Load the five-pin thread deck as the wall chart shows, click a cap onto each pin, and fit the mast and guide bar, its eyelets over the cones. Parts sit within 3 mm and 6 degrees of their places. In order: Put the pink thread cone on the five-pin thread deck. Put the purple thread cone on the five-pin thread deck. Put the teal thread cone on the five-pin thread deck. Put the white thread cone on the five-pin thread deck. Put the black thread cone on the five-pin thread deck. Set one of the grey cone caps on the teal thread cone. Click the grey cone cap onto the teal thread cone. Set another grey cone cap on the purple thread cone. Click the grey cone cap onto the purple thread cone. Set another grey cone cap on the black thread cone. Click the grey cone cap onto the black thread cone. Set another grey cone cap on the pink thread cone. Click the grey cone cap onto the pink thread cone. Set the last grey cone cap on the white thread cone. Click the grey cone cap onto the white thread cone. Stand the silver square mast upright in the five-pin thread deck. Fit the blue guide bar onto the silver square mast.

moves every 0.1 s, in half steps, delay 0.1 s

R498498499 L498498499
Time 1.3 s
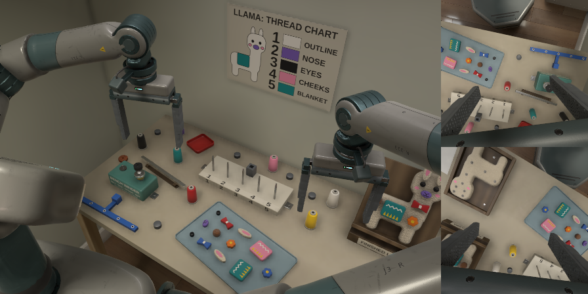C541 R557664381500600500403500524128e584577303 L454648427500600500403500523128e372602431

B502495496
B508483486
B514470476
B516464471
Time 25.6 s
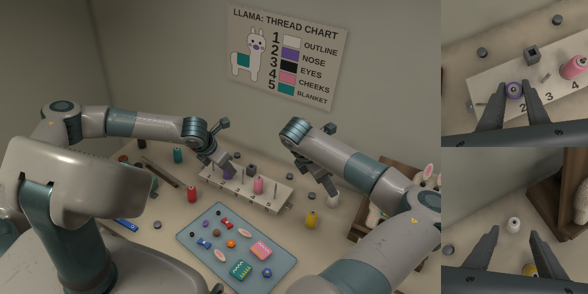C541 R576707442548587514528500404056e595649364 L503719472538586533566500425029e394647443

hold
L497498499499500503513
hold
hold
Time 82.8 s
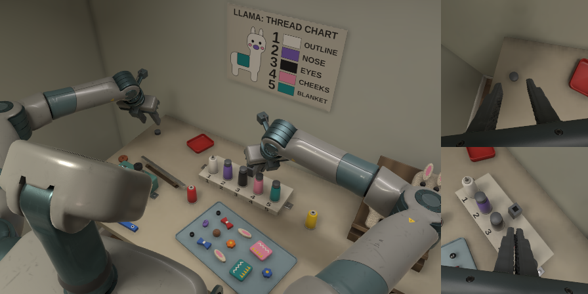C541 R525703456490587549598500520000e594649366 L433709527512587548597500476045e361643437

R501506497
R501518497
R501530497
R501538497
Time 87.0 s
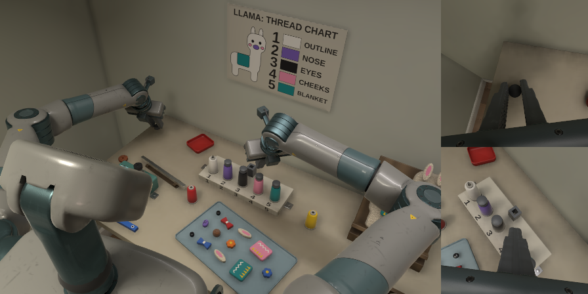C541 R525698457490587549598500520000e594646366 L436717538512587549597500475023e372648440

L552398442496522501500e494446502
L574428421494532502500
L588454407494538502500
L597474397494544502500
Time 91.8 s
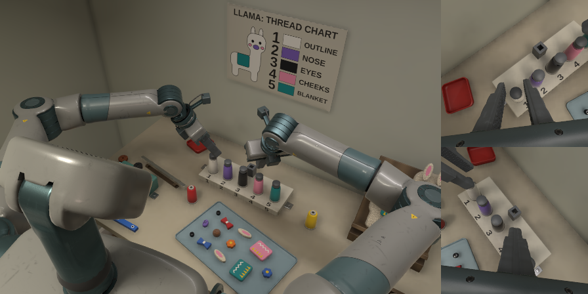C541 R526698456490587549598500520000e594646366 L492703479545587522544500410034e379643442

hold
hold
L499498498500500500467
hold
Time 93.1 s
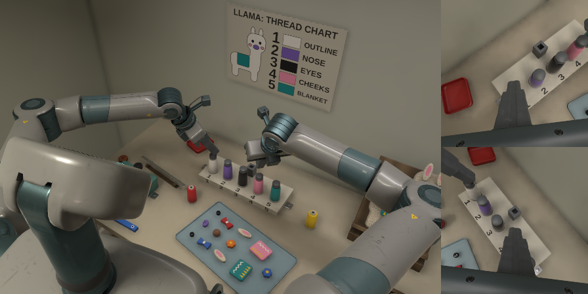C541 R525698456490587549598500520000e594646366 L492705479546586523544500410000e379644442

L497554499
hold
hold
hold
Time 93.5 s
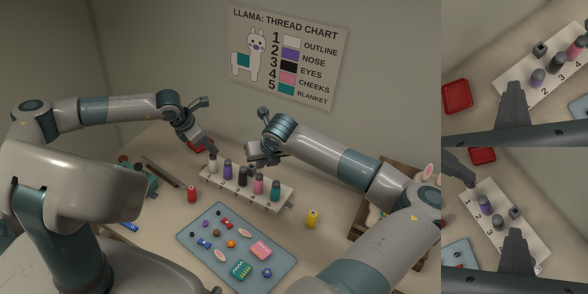C541 R525698456490587549598500520000e594646366 L492705479547585524544501410000e379645442

hold
R475504508499494503510 L497526499
R446510515500486504509 L495498498496498506510
R409516521499476507500 L477466490494496507506
R385516524499468509504 L451438479494490507509
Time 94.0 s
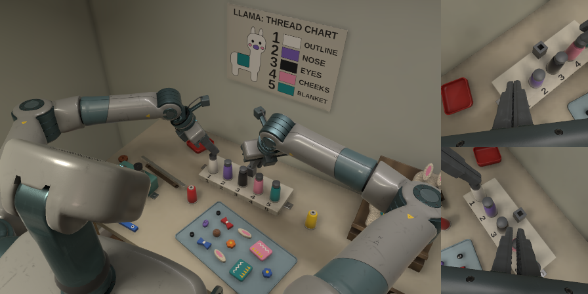C541 R519700458486587548597502525008e591648369 L491705479545587522544500410002e379644442

R367514523502464510500 L416424462494484507500
R358512522504462511505e435524558 L388432446492480507511e417450481
R357518525504462511500 L370454440488478509500
R358522529505462513505 L364468440487476512505
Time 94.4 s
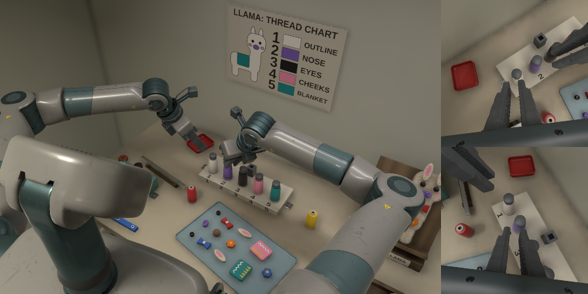C541 R497702462471585544589507545017e581651378 L476694473539589523553498415015e366636439

R361522530508464514500 L363474443487474512500
R360520528508464514504 L364476440489474511506
R364518526510464513500 L363476438489474511500
R370518524510466513500 L361482437489472511506e401480447
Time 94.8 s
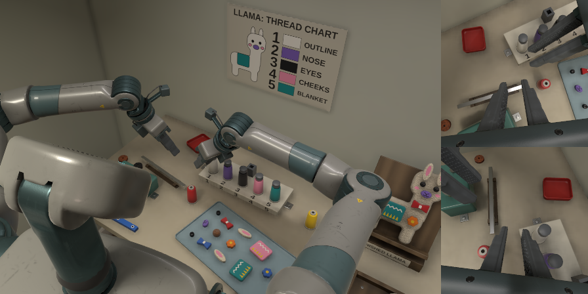C541 R475706468457581539577511562026e569657386 L454690464531592523565497424026e350633433

R392514520512472513500 L361494437490472513500
R418512516508480510500 L361510439492472512505
R452506509507488506500 L369532441492474512500
R475502503503494503503 L374550443494474511504
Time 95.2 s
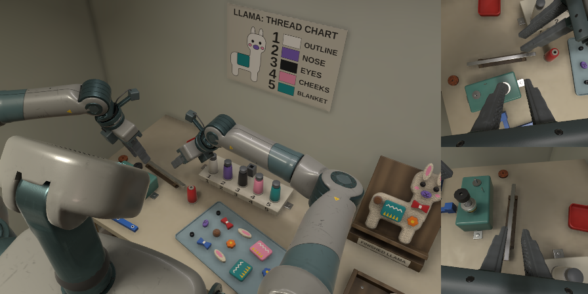C541 R460709471447577536568512572026e560662391 L432691455523595523576498435037e334632423

L384570447493476509500
L397580453495480509500
L419576464496484506500
L441564472498488505500
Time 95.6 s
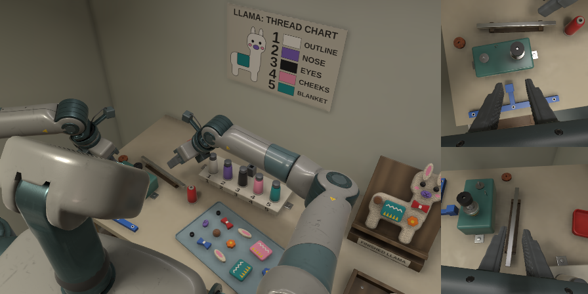C541 R458709471447576536567512573029e559662391 L415703447516596522583499444041e322637412

L467540483
L486520491
hold
hold
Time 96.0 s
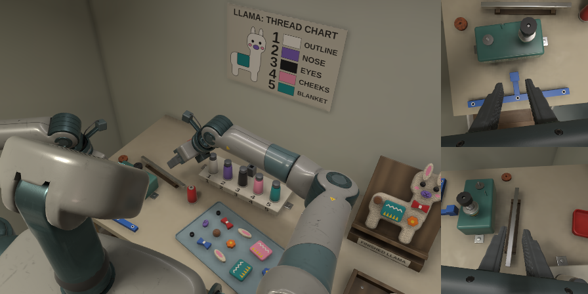C541 R458709471447576536567512573029e559662391 L410708446514596522585500447041e319639409

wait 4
L503498497
hold
hold
hold
R489516504
R475534512501498502500
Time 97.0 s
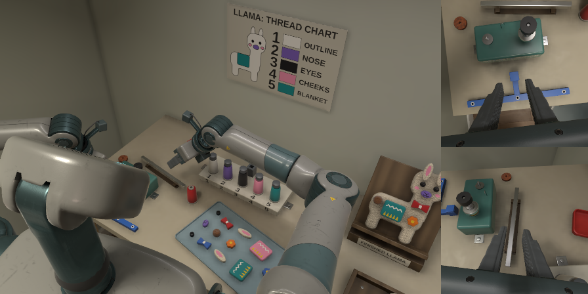C541 R458709471447576536567512573029e559662391 L411709445514596522585500447041e319639409

R462552519
R458560523 L502498499
R456560524
R458556523
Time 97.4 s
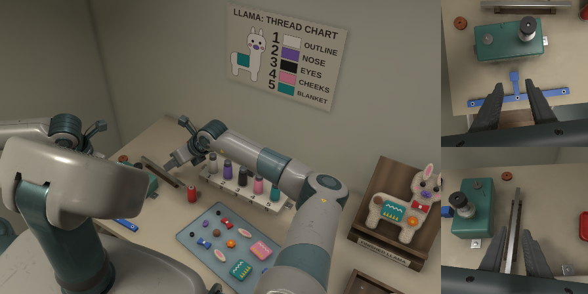C541 R453717475446576536566513574029e551668393 L411709445514596522585500447041e319639410

R463548521
R470542516
R481528512
hold
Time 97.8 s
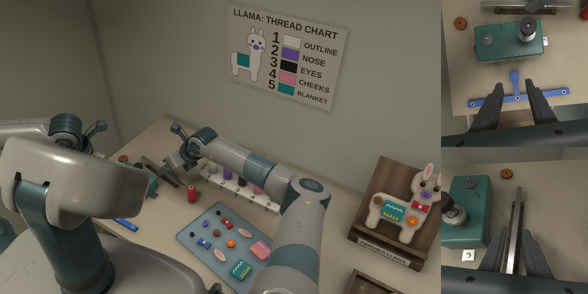C541 R446725478446576536566513574029e544672394 L411709445514596522585500447041e319639410

hold
hold
hold
R501498497500500500471
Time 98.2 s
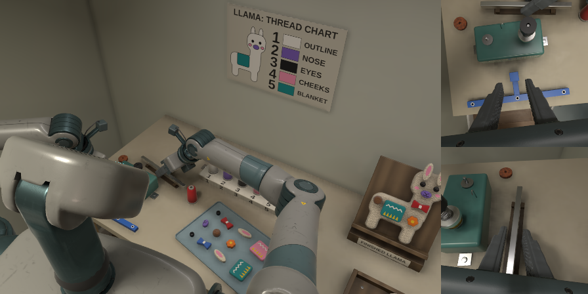C541 R446727479446576536566512574029e543672394 L411708445514596522585500447041e319639410

hold
hold
hold
R501492497
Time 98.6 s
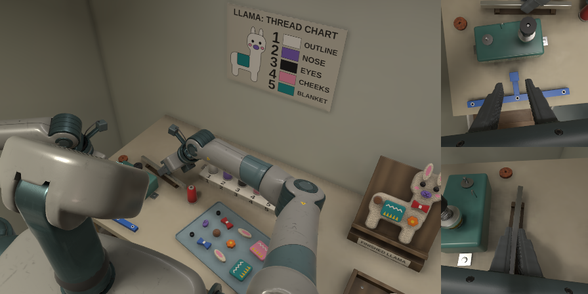C541 R446727479446576536566512574011e543672394 L411709445514596522585500447041e319639410

R501468497
R501438497
R503402497
R507376497497504503500e515430516
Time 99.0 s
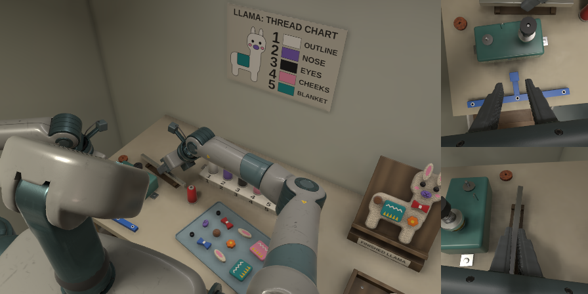C541 R446721479446576536566512574011e544668395 L411709446514596522585500447041e319639410

R521368494489516511500
R539376491480532519500
R558402488474546527500
R566428489470552533500
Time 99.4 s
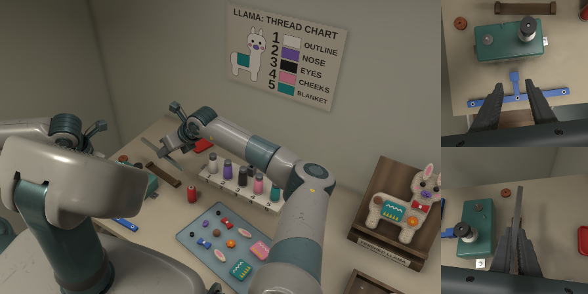C541 R449702478445575537573521565011e551658396 L411709445514596522585500447041e319639410

R572454486467556535500
R572470486464556538500
R572476486464556538500
R573480488464556538500
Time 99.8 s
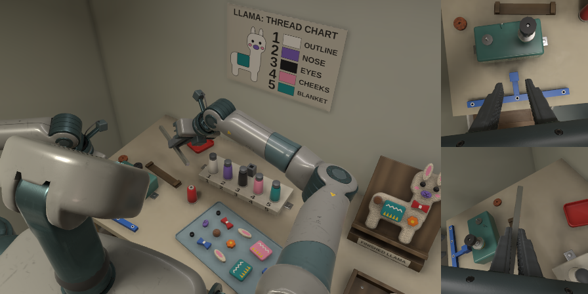C541 R461694477443571541582546534011e561660390 L411709445514596522585500447041e319639410

R573482488464554540500
R572484486462554541500
R572484486462552541500
R572484486462552541500
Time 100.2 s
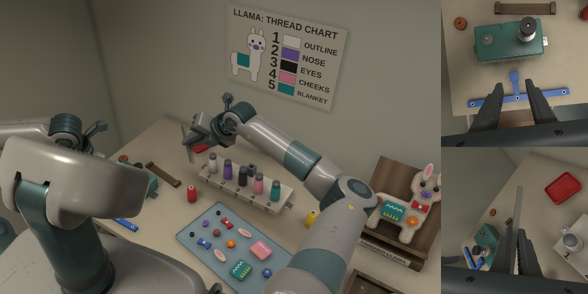C541 R472692475441567545574567498011e570664383 L411709445514596522585500447041e319639410

R574484486462552541500
R574484486461550543500e549518455
R574482486461550543500
R573482488460548546500
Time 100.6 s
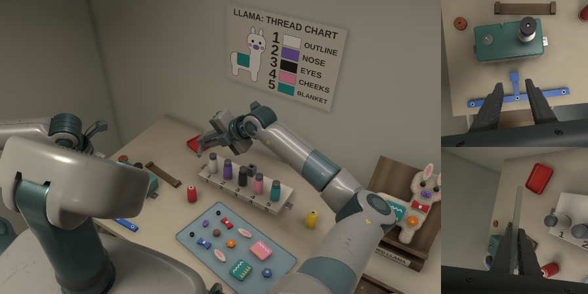C541 R484689473439563548552578464011e579667376 L411709445514596522585500447041e319639410

R573482488460548546500
R573484488460546546500
R572482486460546546500
R574484486460546546500
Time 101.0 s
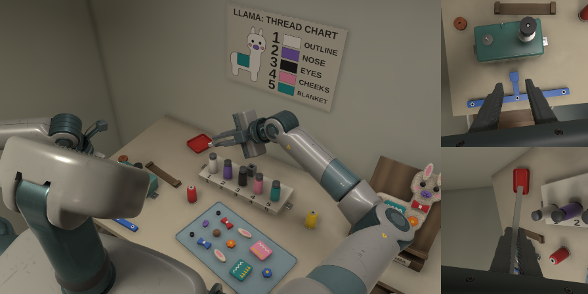C541 R495687472437558551519576437011e585670368 L411709445514596522585500447041e319639410

R574482486458544547500
R572484486458544547500
R572484486459542549500
R573486488459542549500
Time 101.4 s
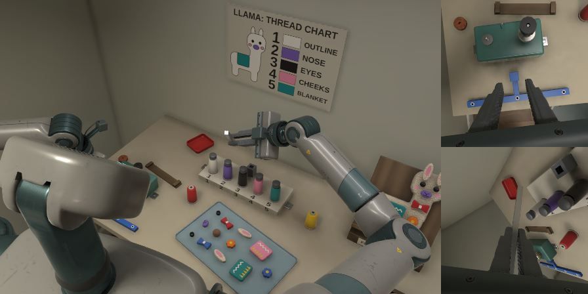C541 R507684470435554554483559421011e591672361 L411708445514596522585500447041e319639409

R572490486459540549500
R570494487461536548500
R556510489468530539500
R542520492477522529500
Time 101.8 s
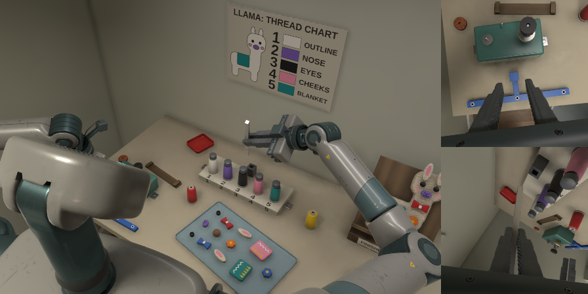C541 R518683468434549557452532418011e595674353 L411708445514596522585500447041e319639410

R524520495485512517500
hold
R503502497
hold
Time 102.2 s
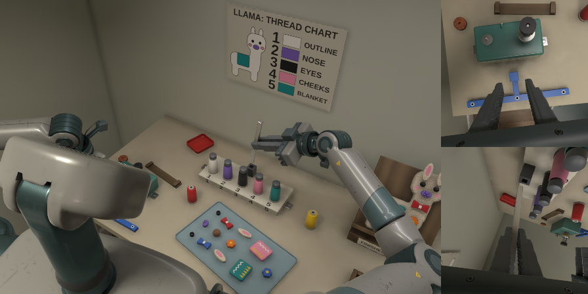C541 R522686468433547558444520419011e596676351 L411708445514596522585500447041e319639410

hold
R499508496
R499516496502502499500
R499522496
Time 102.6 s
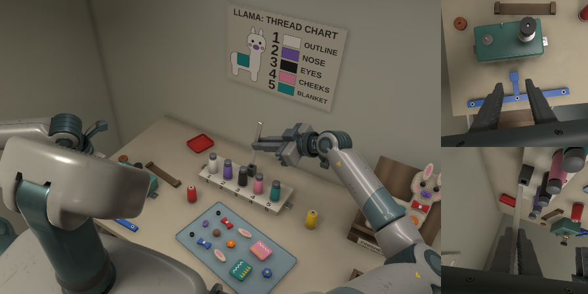C541 R522687467433547558444520420011e596677351 L411708445514596522585500447041e319639410

R501518497
R501510497
R501504497
R500500494
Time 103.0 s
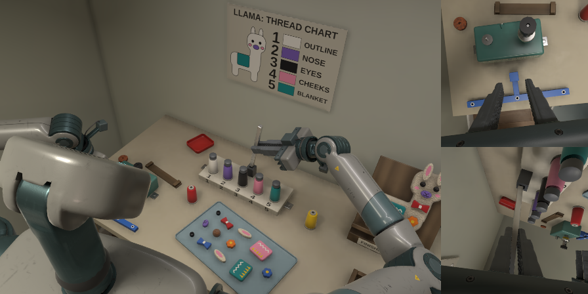C541 R522690467434547559443520420011e596678350 L411708445514596522585500447041e319639410

R501500491
R501498487
R501498487
R500498496494498500500
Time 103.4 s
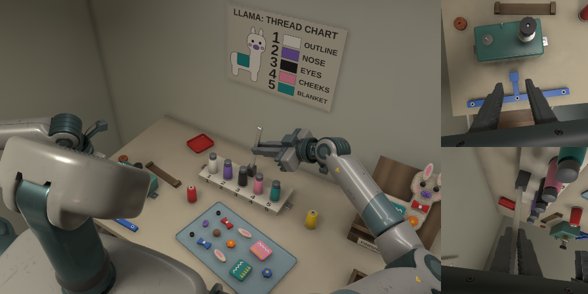C541 R522690466434547559443520420011e596678349 L411708445514596522585500447041e319639410

R500500506486498497500
R498500516477500496500
R496502521472500494500
R494502524469500493500
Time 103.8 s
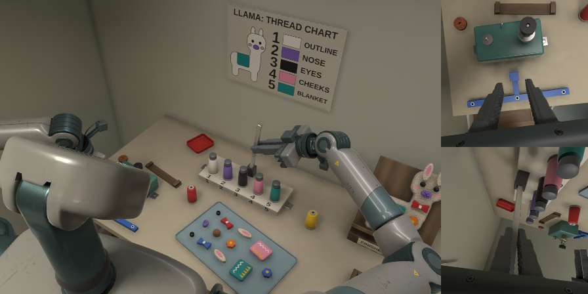C541 R522690468434553554444514418011e595674354 L411708445514596522585500447041e319639410

R496502523469500493500
R497502519474500493500
R497502514479502496500
R499506509486502497500
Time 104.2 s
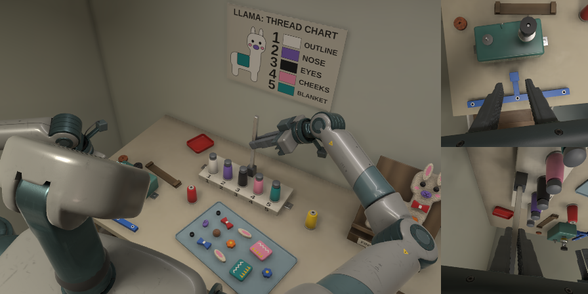C541 R521690472436562545445503417011e591668363 L411709446514596522585500447041e319639410

R500508504
R501510502
R501510502
R500506500
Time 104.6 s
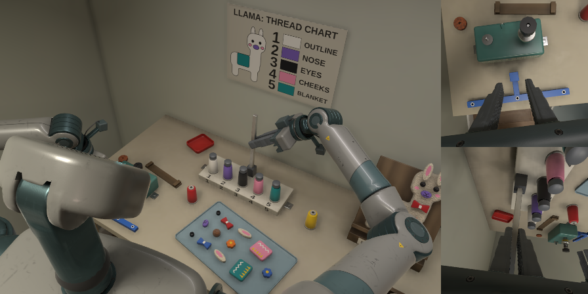C541 R521691474436564543444501417011e589668365 L411709445514596522585500447041e319639410

hold
R501498497
hold
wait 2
R501512497
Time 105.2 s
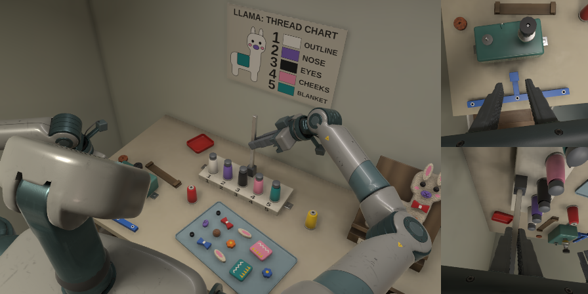C541 R521692474437564543444500417011e589668365 L411708445514596522585500447041e319639410

R501524497
R501536497
R501536497
R501526497
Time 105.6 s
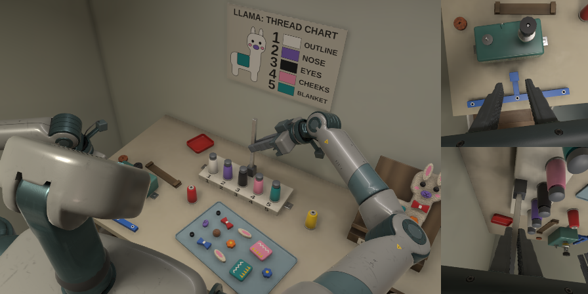C541 R521697474436564543444501417010e589670365 L411708445514596522585500447041e319639410

hold
hold
hold
R501502497499500498517
hold
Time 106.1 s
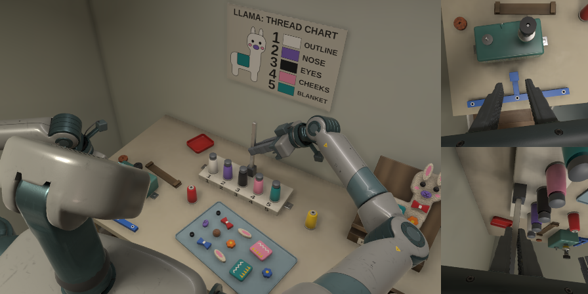C541 R521698474436564543444501417015e588671364 L411708445514596522585500447041e319639410

hold
hold
R506490493 L502508499
R517478484 L503528503
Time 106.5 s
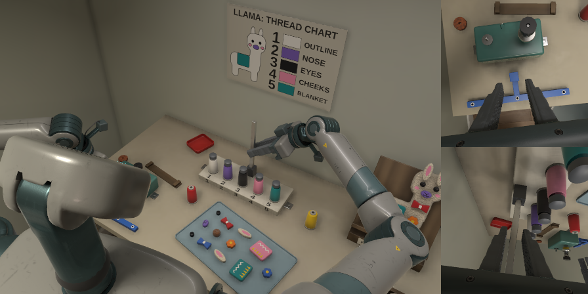C541 R521699474437565543444501417027e589671364 L411709445514596522585500447041e319639410

R533464476 L506550509e514512514
R545452467 L507566512
R549452465 L510570513500500500500
R541456468 L510568513
